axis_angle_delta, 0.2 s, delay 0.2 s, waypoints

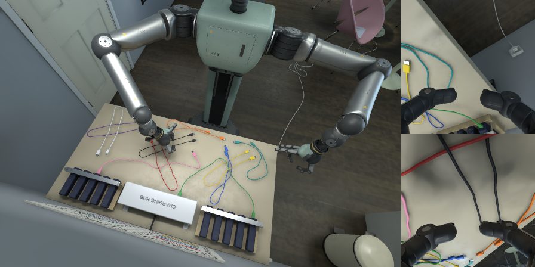R 486 -163 58, -21 36 -91, -92 -39 6, 25, tips 0 -22 129, 23 98 133, 0 21 131, -23 103 129. L 465 440 138, 20 -15 -97, 63 78 1, 25, tips 0 23 129, 23 -103 129, 0 -20 131, -23 -103 129. Base. Camera 855 43 966, -46 -8 -89, -26 96 5

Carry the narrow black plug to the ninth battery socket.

right position: -6.0 7.5 -0.9; rotation: 0.04 0.02 1.00 11.5; gripper: 2.6; thumb: 0.0 -0.1 0.0; index: 0.0 0.4 -0.4; middle: 0.0 0.0 0.0; ring: 0.0 0.0 0.0
left position: 0.0 0.0 0.0; rotation: -0.94 -0.35 -0.02 0.1; gripper: 2.5; thumb: 0.0 0.0 0.0; index: 0.0 0.0 0.0; middle: 0.0 0.0 0.0; ring: 0.0 0.0 0.0
base: 0.0 0.0 0.0
